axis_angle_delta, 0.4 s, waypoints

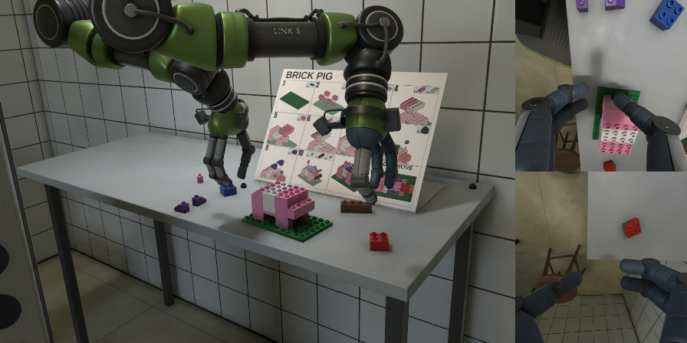R 432 -370 871, 14 -6 -99, 82 57 8, 43, tips 0 -31 130, 12 29 131, -12 30 131. L 329 -50 836, 0 0 -100, 93 36 0, 32, tips 0 25 146, 12 -24 147, -12 -24 147. Base. Camera -20 -894 1138, 41 86 -31, 89 -45 -6

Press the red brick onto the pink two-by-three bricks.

right position: 1.3 1.2 -1.5; rotation: 0.14 -0.20 -0.97 39.4; gripper: 4.2; thumb: 0.0 0.1 -0.1; index: 0.0 -0.1 -0.1; middle: 0.0 -0.1 -0.1
left position: 0.0 0.0 0.0; thumb: 0.0 0.0 0.0; index: 0.0 0.0 0.1; middle: 0.0 0.0 0.0
base: 0.0 0.0 0.0
